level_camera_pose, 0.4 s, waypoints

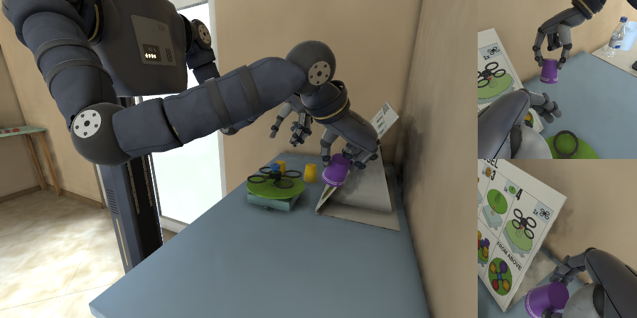R 200 156 441, -3 90 42, 100 7 -6, 33, tips 15 24 124, 24 71 125, 6 72 125, -10 42 56, -22 42 51. L 120 139 621, -50 82 -28, -58 -8 81, 64, tips 15 -7 124, 23 -86 125, 6 -86 125, -10 -40 66, -21 -39 60. Base. Camera 336, -1 30 95, 100 4 0
R550539360497590542600507494033t500500500i500500500m500500500r500500500l500500500 L530535405450582472442492581064t500500500i500500500m500500500r500500500l500500500 B500500500

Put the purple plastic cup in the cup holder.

R546535364501578563597515481018t500512497i499494499m500494498r499502500 L532531404439567457431483571064
